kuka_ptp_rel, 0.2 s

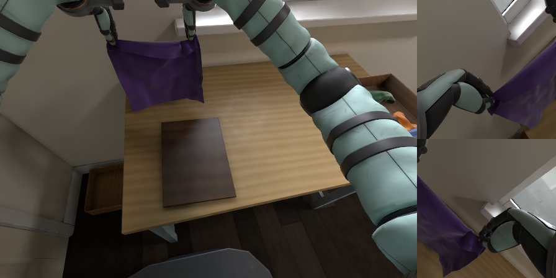R joints 88 31 -34 82 77 -117 86, 667 -69 241, 6 3 -100, 100 1 7, 0, tips 13 37 102, 17 47 104, 3 48 104. L joints 84 37 -32 86 80 -117 85, 664 117 241, 7 -3 -100, -100 0 -7, 0, tips 13 -36 102, 17 -47 104, 3 -47 104. Torso joints 155. Base. Camera 200 -15 493, 53 -14 -84, -18 -98 5

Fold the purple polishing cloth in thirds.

R: PTP_REL {A1 1.63, A2 1.18, A3 0.54, A4 2.24, A5 3.15, A6 -4.07, A7 2.65}
L: PTP_REL {A1 2.37, A2 0.58, A3 -0.15, A4 1.48, A5 3.32, A6 -4.26, A7 3.88}
